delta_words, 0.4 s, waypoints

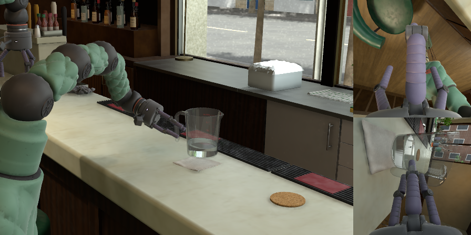R 10 507 1749, 82 38 -42, 52 -80 29, 32. L -503 324 1719, 0 100 0, 99 0 12, 102. Camera 625, 0 26 97, 100 -1 0

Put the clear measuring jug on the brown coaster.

R right 106 up 2 near 131 tipright 1 close 20 L near 1 tipaway 0
